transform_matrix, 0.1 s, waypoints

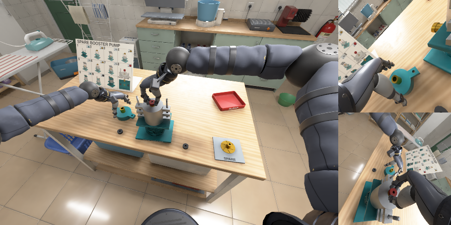R 538 19 210, 0 0 -100, 57 82 0, 18, tips 15 29 124, 24 60 125, 7 63 125, -9 40 57, -21 40 52. L 664 193 58, 0 0 -100, -84 55 0, 96, tips 15 12 123, 21 -105 124, 4 -106 125, -13 -106 122, -27 -101 104. Base. Head -6 48. Camera 128 -8 587, 67 -7 -74, -11 -99 0
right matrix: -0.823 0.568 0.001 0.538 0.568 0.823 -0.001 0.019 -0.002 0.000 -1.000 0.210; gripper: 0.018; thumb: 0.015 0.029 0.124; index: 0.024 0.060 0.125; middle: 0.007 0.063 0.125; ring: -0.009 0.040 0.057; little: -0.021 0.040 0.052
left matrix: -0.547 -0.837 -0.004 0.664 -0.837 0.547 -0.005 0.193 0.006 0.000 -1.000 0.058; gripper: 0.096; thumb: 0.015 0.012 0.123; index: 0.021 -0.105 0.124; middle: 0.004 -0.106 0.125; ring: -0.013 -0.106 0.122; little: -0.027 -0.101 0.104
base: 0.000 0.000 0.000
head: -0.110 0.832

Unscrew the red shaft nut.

right matrix: -0.966 0.260 0.001 0.540 0.260 0.966 -0.001 0.017 -0.001 0.000 -1.000 0.209; gripper: 0.003; thumb: 0.015 0.051 0.116; index: 0.022 0.049 0.122; middle: 0.006 0.050 0.120; ring: -0.009 0.041 0.057; little: -0.021 0.041 0.051
left matrix: -0.553 -0.833 -0.005 0.665 -0.833 0.553 -0.003 0.193 0.005 0.002 -1.000 0.058; index: 0.022 -0.105 0.124; little: -0.028 -0.104 0.102
